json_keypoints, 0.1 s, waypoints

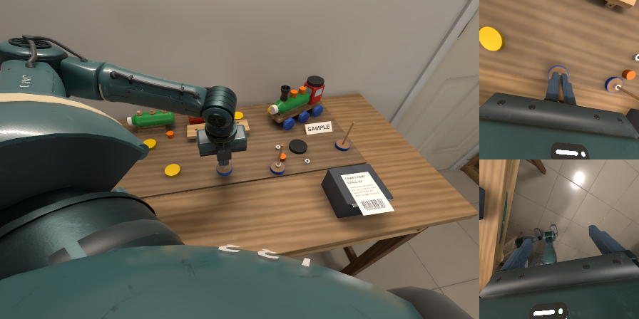R 402 -288 211, 1 -1 -100, 1 -100 1, 110. L 361 336 77, 14 15 -98, 77 -64 1, 5. Base. Head 40 49. Camera 89 50 528, 51 42 -75, 64 -77 0
{"right": {"points": [401.0, -287.3, 331.3, 402.0, -223.4, 210.7, 402.9, -353.4, 211.9]}, "left": {"points": [344.4, 317.7, 194.8, 370.8, 328.1, 77.6, 351.8, 344.1, 77.3]}, "base": [0.0, 0.0, 0.000], "head": [0.699, 0.850]}

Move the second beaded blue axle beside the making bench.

{"right": {"points": [401.3, -288.1, 331.1, 402.3, -224.2, 210.5, 403.2, -354.2, 211.7]}, "left": {"points": [356.6, 301.8, 175.4, 381.2, 313.5, 58.1, 365.8, 326.4, 57.9]}, "base": [-0.2, 0.0, 0.000], "head": [0.696, 0.850]}
